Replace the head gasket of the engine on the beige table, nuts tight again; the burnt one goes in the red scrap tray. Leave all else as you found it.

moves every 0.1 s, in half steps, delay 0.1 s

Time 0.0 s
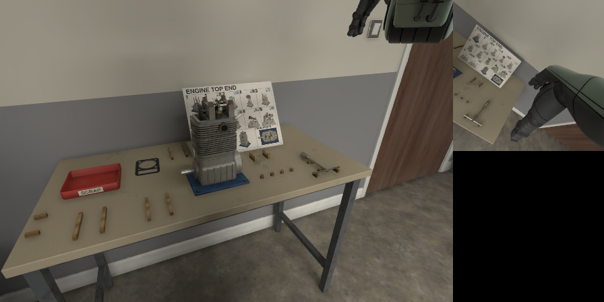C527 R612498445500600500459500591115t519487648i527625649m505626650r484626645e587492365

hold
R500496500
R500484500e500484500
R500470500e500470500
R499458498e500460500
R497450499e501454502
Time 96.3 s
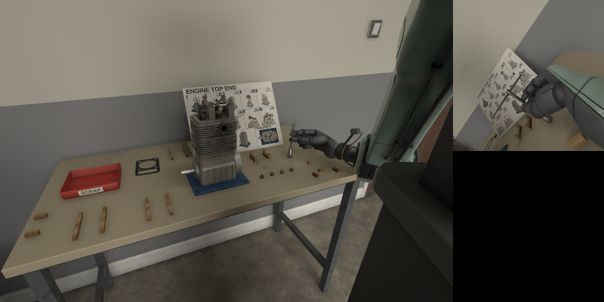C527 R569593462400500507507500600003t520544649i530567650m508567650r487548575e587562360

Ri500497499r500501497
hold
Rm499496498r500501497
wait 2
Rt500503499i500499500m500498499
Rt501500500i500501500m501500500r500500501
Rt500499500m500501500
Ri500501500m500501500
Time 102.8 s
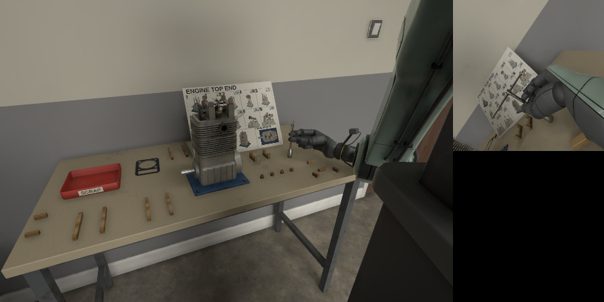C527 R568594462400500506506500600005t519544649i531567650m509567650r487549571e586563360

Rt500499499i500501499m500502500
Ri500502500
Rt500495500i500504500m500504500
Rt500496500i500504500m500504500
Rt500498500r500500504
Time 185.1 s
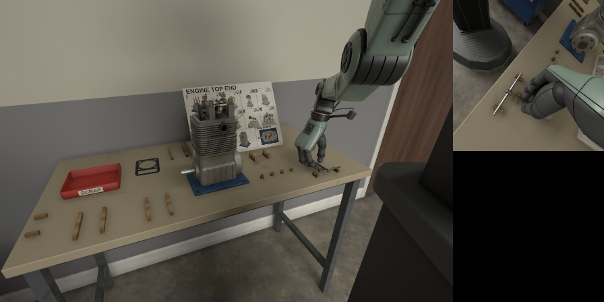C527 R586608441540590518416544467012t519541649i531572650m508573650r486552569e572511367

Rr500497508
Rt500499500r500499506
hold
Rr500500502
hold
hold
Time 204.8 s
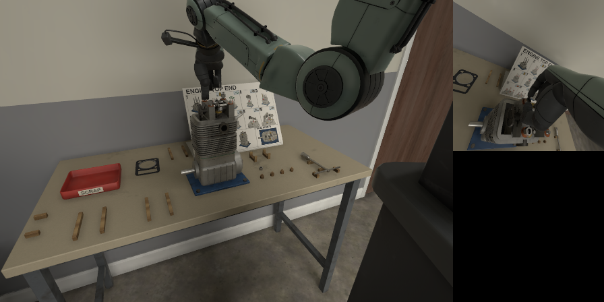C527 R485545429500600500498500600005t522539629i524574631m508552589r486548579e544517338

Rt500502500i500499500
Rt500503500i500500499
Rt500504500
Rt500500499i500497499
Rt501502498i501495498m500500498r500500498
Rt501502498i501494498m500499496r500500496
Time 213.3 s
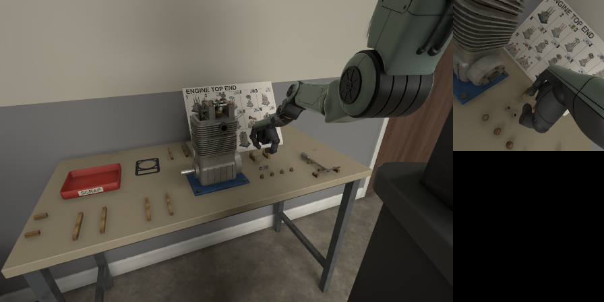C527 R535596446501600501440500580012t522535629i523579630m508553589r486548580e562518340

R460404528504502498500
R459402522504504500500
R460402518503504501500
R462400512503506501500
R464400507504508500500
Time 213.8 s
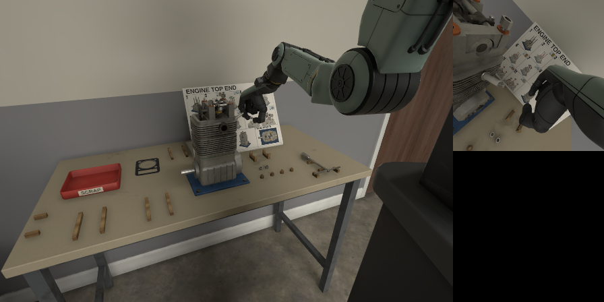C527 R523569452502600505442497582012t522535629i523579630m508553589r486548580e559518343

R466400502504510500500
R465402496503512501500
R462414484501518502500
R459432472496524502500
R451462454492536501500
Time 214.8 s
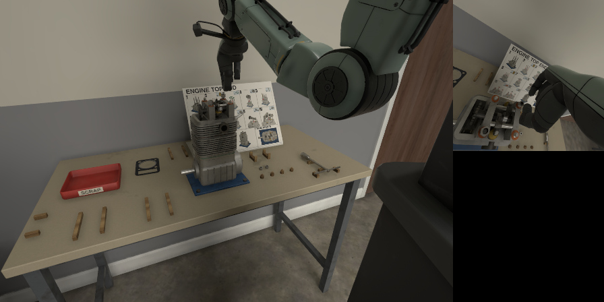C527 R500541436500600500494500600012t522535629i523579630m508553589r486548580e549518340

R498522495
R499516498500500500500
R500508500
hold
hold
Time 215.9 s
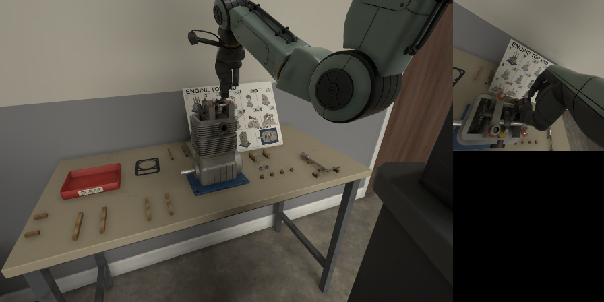C527 R500545435500600500498500600005t523539629i524573630m508553589r486548580e549518338

Rt500501500i501495500
Rt500503500i500501500
Rt500504500i500501500
Rt500501499i500498499
Rt500502498i501495498m500500498r500500498
Rt500502498i501493498m500500496r500500496
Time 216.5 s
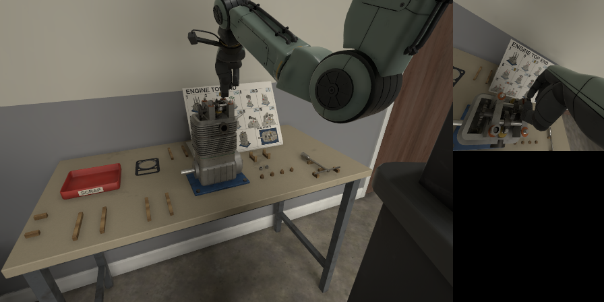C527 R500545435500600500498500600001t522542629i524571631m508553589r486548580e549518338

R500500500500488500500i501494498
R500500500500468500500t500503499m500500496r500500496
R500500500500450500500m500500496r500500497
R500500500500438500500m500500496r500500497
R498500501500434500500m500500496r500501497
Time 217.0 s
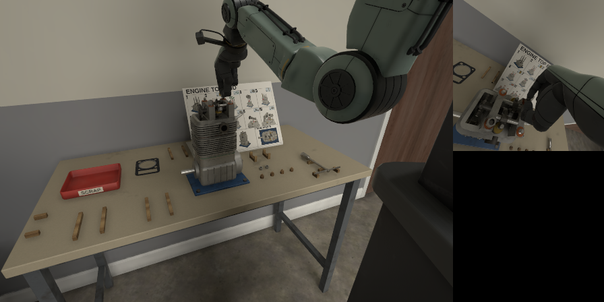C527 R500545435500600500476500597000t522542628i524569631m508553583r486548574e551518337

R498500501500434500500
R497500499498432501500m500500496r500501497
R497502499498432501500
R499502498499430503500t501503499m500501497r500501497
R499500498501426502500
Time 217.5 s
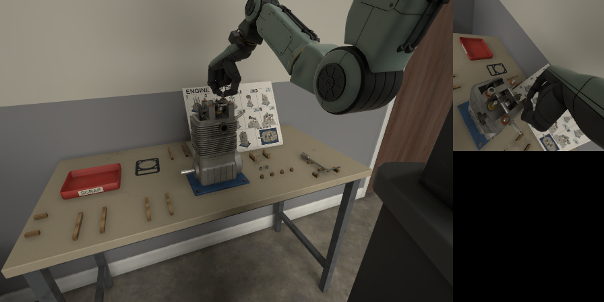C527 R499545435501600500426501567000t522542628i524569631m508553578r486550570e553517345

R497502499500422500500
R497500499497422499500r500501499
R499498498498450501500
R500494500500484500500
R501488497500498500500
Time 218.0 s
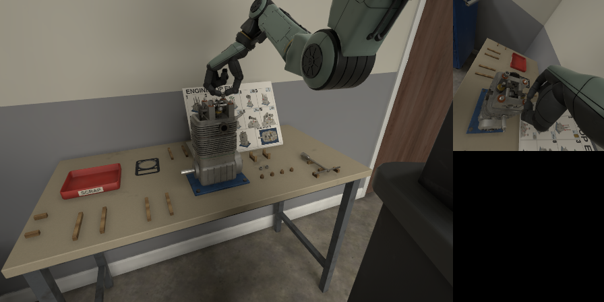C527 R498545435500600500400500502000t522542628i524569631m508554576r486551568e551511360

R501482497
R500486500
Rt501505498i501495497
Rt501503499i501496498
R500500500t500502499i500497499m500500502r500499502
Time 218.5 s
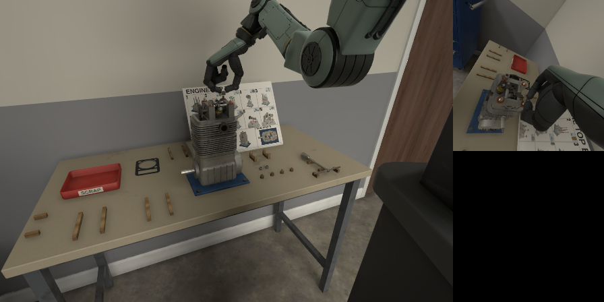C527 R498542435500600500400500501000t523541629i525568631m508554576r486551567e551511361

Rm500499504r500499503
R504490500500502500500m500499504r500499504
R511480504500506500500m500499503
R536480517498522501500
R563486529497542503500
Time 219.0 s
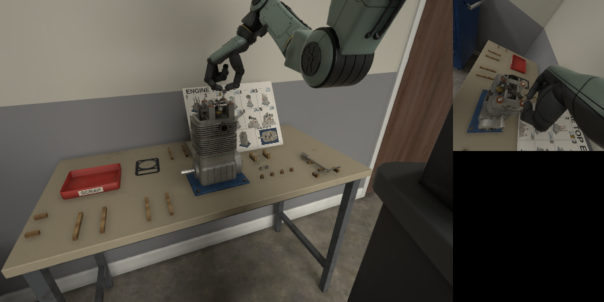C527 R499540435500600500400500503000t522541629i524568631m508553580r486550571e551510361

R581500536498552505500
R586516537498552505500t501504498
R570540535498544505500i501497498
R549566533500534504500i501496498m500501499r500500499
R537588530501526502500t500505498m500501498r500501498
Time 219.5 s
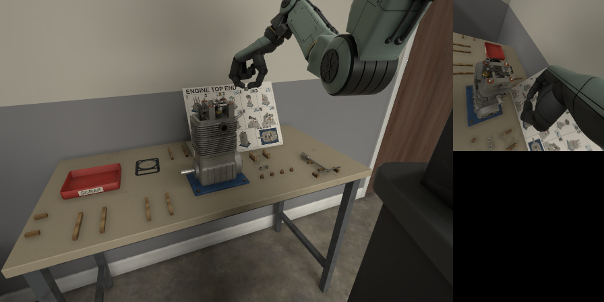C527 R518540444495600498409496542000t523541629i524568631m508552581r486550572e559514356

R531600526501522502500m500501497r500501497
R532602519503520501500m500500497
R534604509502518499500i501495497m500501497r500501498
R536604502501518497500
R536602497503518497500
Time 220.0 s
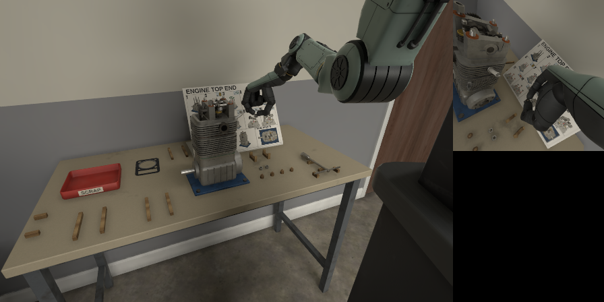C527 R529569451492600499423495563000t522541629i525568631m508554577r486551569e562516351

R537602490502518495500
R540600482501516493500
R542598475501516493500
R540594472501516493500
R532582473501512493500
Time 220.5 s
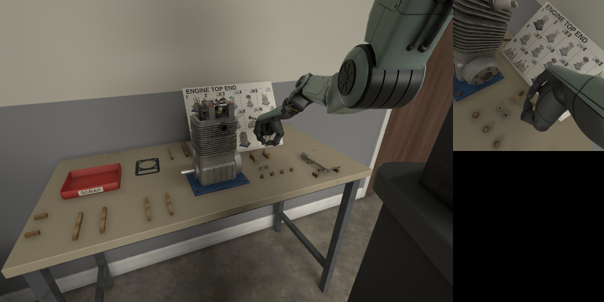C527 R540596448496600499434498575001t523541629i525568631m508554576r486552568e564517346

R523566477501508493500
R513548485502506495500
R506534493
R502522499t501504498i500496498
R500514500t501503499i500497499m500499501r500499501
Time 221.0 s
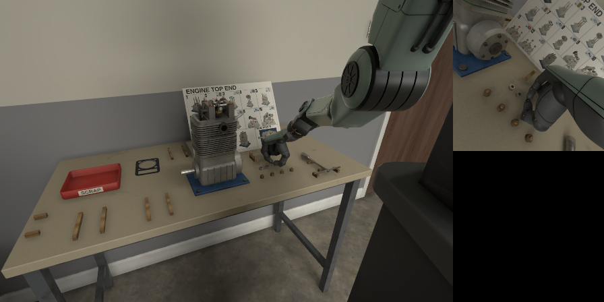C527 R546613443500600500440500580001t523541629i525568631m508554576r486552568e564517345

R499508498i500498499m500499503r500499502
Rm500499504r500498503
Ri500497498
R499506498i501496498
R500500500t500504499m500500499r500501500
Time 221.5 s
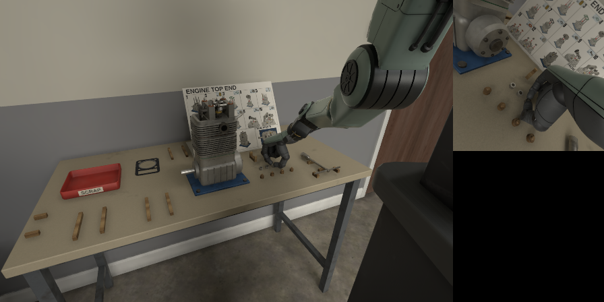C527 R546614444500600501441500580000t523542628i524568631m508553580r486550571e564517346

R500500500r500501499
Rm500500498
Rr500500499
R500500500
hold
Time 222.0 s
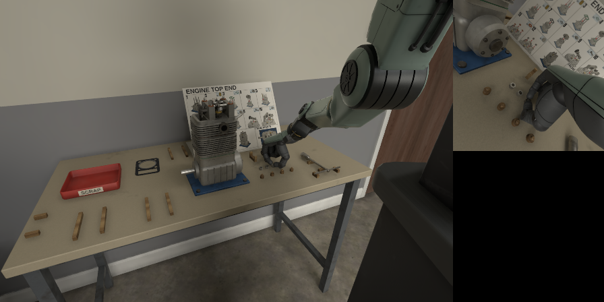C527 R546614444500600500440500580000t523542629i525568631m508553578r486551570e564517346

hold
hold
hold
Rt500502499i500498499
Rt501500500i500499500
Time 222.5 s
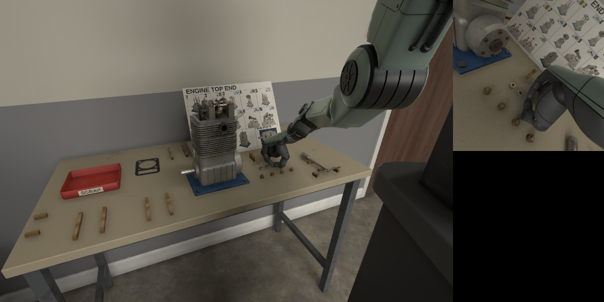C527 R546614444500600500440500580000t523542629i525568631m508553578r486551570e564517346

Rt500499500i500501500
hold
Rt500498500i500502500
Rt500498500i500502500
Rt500495500i499505500m500500501r500500501
Rt500493501i499508500m500499506r500499505
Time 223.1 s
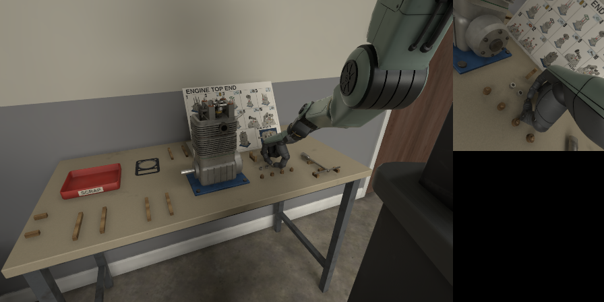C527 R546614444500600500440500580003t523539629i525571631m508553578r486551570e564517346

Rt500495500m500500507r500499506
Rt499498500m500500507r500499506
Rm500500506r500499505
hold
R500494500r500499502
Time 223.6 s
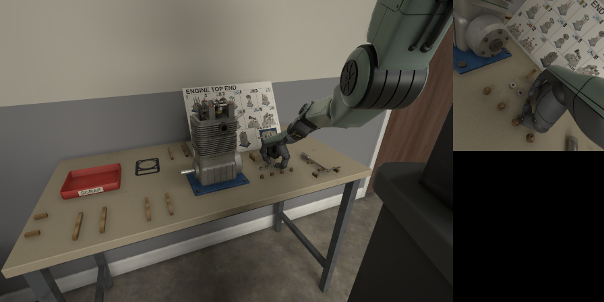C527 R546614444500600500440500580012t522534629i524578631m508552587r486549577e564517346

R499482498
R492462501498498501500r500500501
R479438507498496501500m500500501
R467416514496494500500
R455406517494492501500
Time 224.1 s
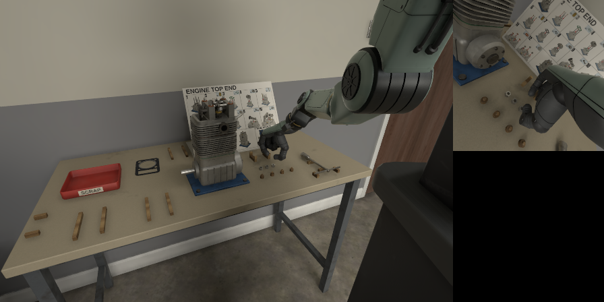C527 R544606444500600500439500579012t522534629i524578631m508552589r486548580e564518343

R451400517493492499500
R450398511492494497500
R451394504492498497500
R455392496494500496500
R458390488493500494500
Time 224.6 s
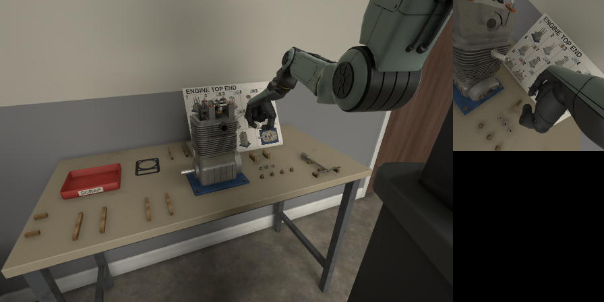C527 R531578447503600495435506576012t522534629i524578631m508552590r486548580e560517345

R462392482493504494500
R465392476493508494500
R469394468493510494500
R470400461495514493500
R467406453495518493500
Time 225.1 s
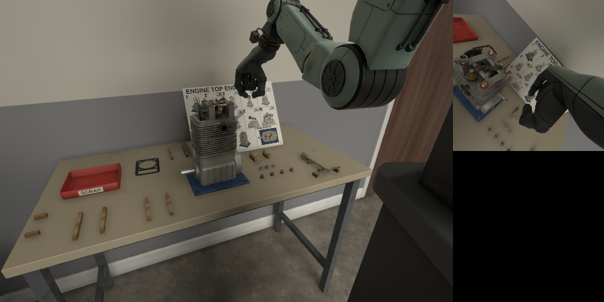C527 R521545440508599490441513580012t522534629i524578631m508552590r486548580e556517347

R455426448498524495500
R437456445500534496500
R423482444503540497500
R422500447508540499500
R427514449512540503500
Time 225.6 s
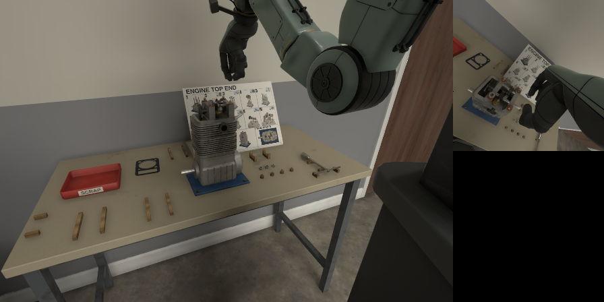C527 R505531425509599489469513594012t522534629i524578631m508552590r486548580e550517343

R440532452514538507500
R453548457515534509500
R470548472510522509500
R485540487505510507500
R497530497
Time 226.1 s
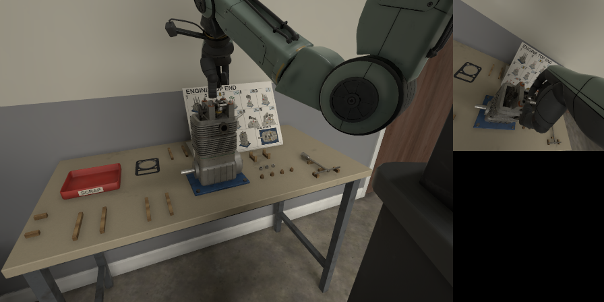C527 R492540415502600499497501600012t522534629i524578631m508552590r486548580e551520330

R500518500
R500508500
hold
hold
Rt500502500i500497500
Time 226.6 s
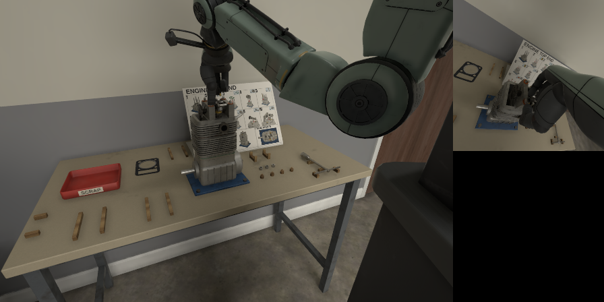C527 R491545414500600499498501600012t522534629i524578631m508552590r486548580e552520328

Rt500505500i500494500
hold
Ri501494500
Ri501494500
Rt500501500i501494500
Rt500502500i500500499
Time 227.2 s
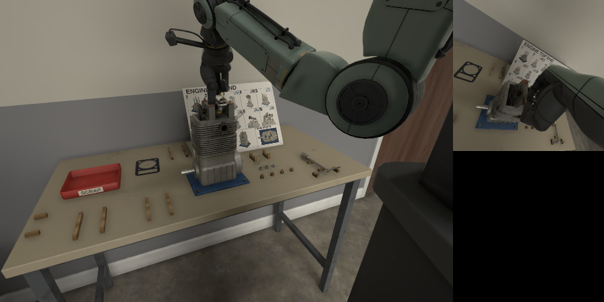C527 R491545414500600500498500600003t522539629i524571632m508552590r486548580e552520328

Rt500504500
Rt500501500i500501499
Rt501501499i501495499m500500499r500500499
Rt501502498i501492498m500500496r500500496
Rt501503498
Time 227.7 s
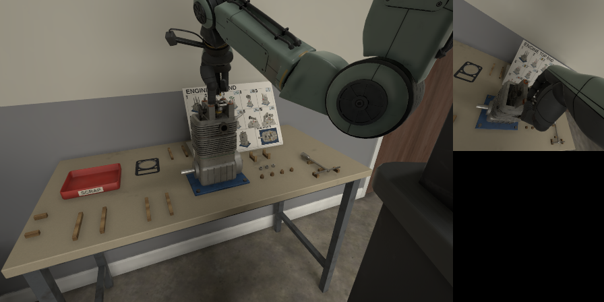C527 R491545414500600500498500600001t522541629i524571631m508552590r486548580e552520328

R501500497500496500500i501494497m500500496r500500496
R501500497500476500500m500500496r500500497
R499500498500454500500m500500496r500500497
R499500498500442500500t500503499m500500496r500501497
R500500500500434500500m500500496r500501497
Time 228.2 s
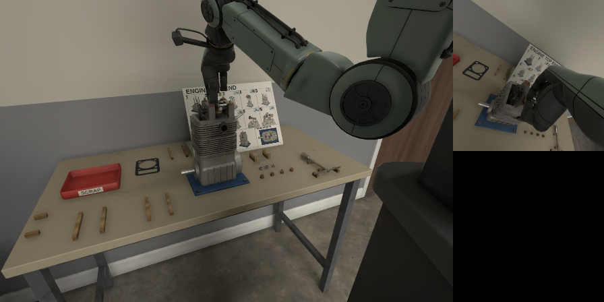C527 R491545415501600499480501598000t523542628i525569631m508552583r486549574e554520327

R499502498501432502500m500500496r500501497
R499502498501434502500m500500496r500501497
R499500498500432500500m500501497r500501497
R499500498500430500500r500501498
R497502499498428501500m500501499r500501499
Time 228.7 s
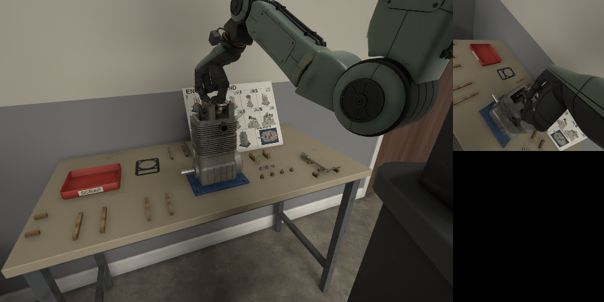C527 R490545415501600500431501572000t522542628i525569631m508553577r486550569e556520330

R499502498498424501500
R499502498500420500500
R499500498498436501500
R499496498498468501500
R501492497
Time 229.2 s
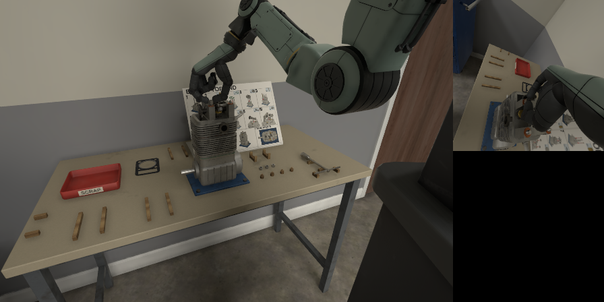C527 R490545415501600500400501504001t522542628i525569631m508554576r486551568e551517344

R501484497
R502482499
hold
hold
hold
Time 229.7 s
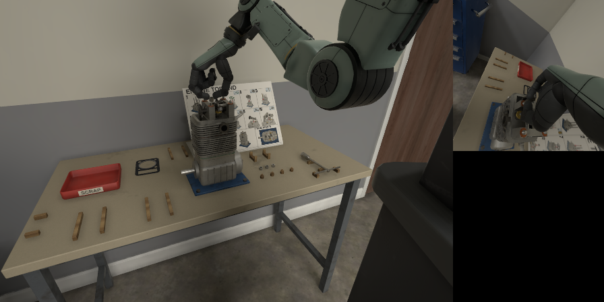C527 R490542415500600500400500501001t522541629i525568631m508554576r486551568e551516346

hold
R503486501
R511474504500504500500
R538470516499516503500
R567472528497528503500
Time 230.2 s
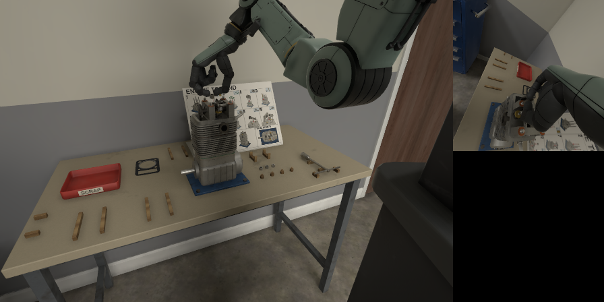C527 R490540415500600500400500501001t522541629i525567631m508554576r486551568e551516347

R590474531497536503500
R599478531498540505500
R594486531498540505500
R584500533499536503500
R561528545499530503500
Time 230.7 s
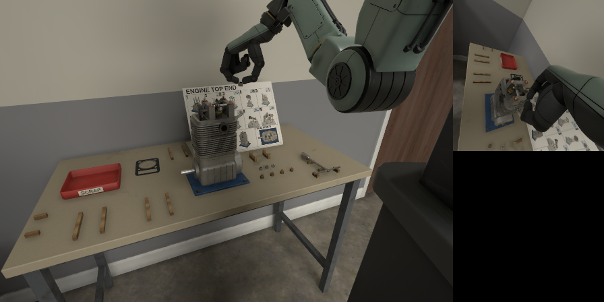C527 R514533424495600499406495535001t522541629i525567631m508554576r486551568e559518344

R541556554500524504500
R529576557500518504500
R525586557501516502500
R527592552502516499500
R531596545502516499500
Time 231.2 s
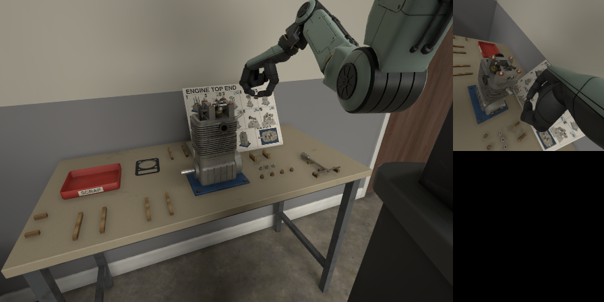C527 R526548438490599498417492555001t522541629i525567631m508554576r486551568e562518344

R534596538502518499500
R536598532504518498500
R539600524503516497500
R541600515502516495500
R543600508501516493500
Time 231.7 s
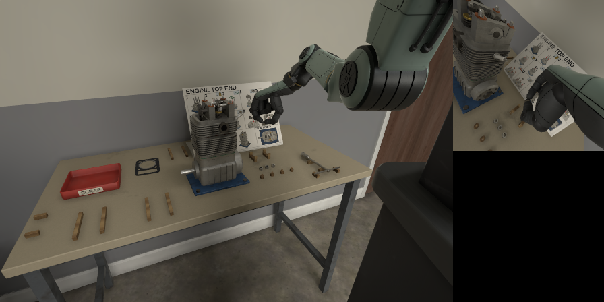C527 R536575448491600500426493567001t522541629i525567631m508554576r486551568e564517346

R544600500501516493500
R545596493502516490500
R545594487500516491500
R536582487500512491500
R527566486500508491500
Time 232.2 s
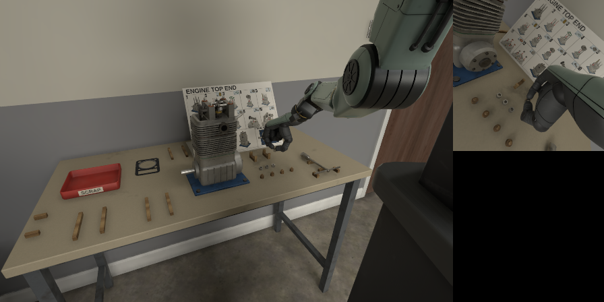C527 R548602448496600500437498578001t522541629i525567631m508554576r486551568e566517347

R514546492
R505532496
R502522499
R499516498
hold
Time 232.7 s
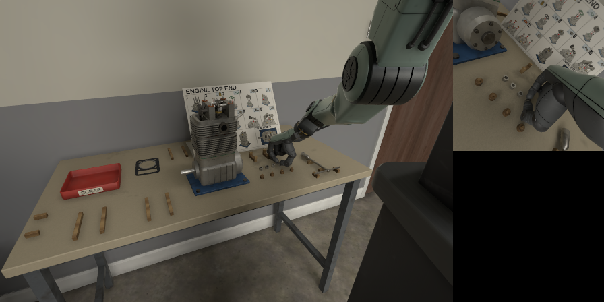C527 R552614446500600500440500580001t522541629i525567631m508554576r486551568e566516350

R499506498i500497499
hold
hold
R500500500
hold
hold
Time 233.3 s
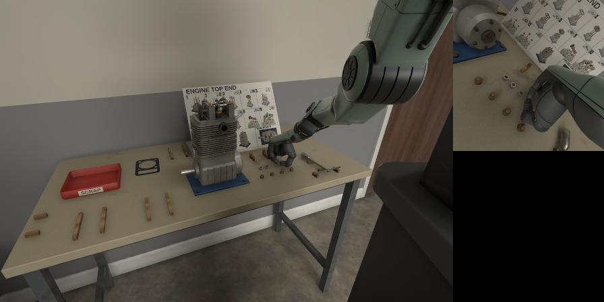C527 R552614446500600500440500580001t522541628i524568631m508554576r486551568e566516350

hold
R500500500
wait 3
Rt501503499i501497499
Rt500501500i500499500
Rt500499500i500501500
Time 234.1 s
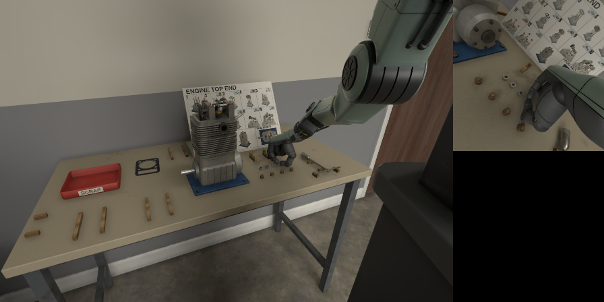C527 R552614446500600500440500580001t522541628i524568631m508554576r486551568e566516350

hold
Rt500498500i500502500
Rt500498500
Rt500496500i499504500m500500501r500499501
Rt500494500i499508499m500499506r500498506
Ri499508499m500499507r500497508
Rt500498500m500500507r500498508
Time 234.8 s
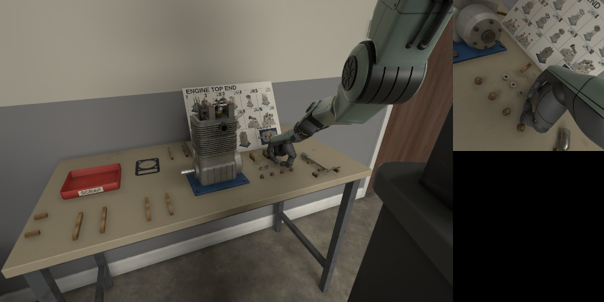C527 R552614446500600500440500580006t522537628i524571631m508554576r486551568e566516350

Rm499500507r500500506
R499498498t500499501m499500506r500500504
R499492498
R499480498m500500502
R499468498t500501500
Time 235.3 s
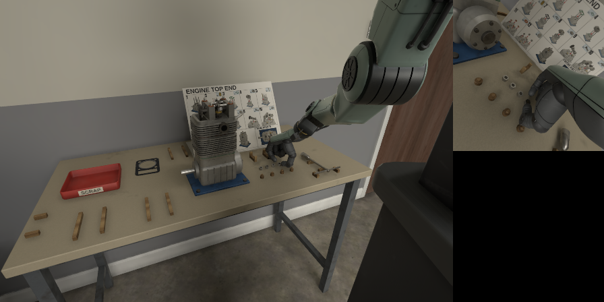C527 R552614446500600500440500580012t522534629i523578630m508553588r486548579e566516349

R499460498
R500456500m500500501
R500464500
R500474500
R500486500
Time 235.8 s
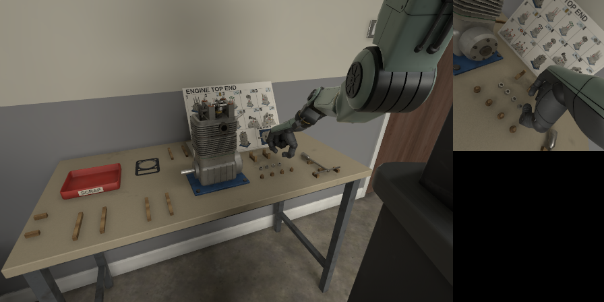C527 R552603446500600500440500580011t522535629i523578630m508552589r486548579e566518344

R500496500
hold
R500500500500502500500
hold
hold
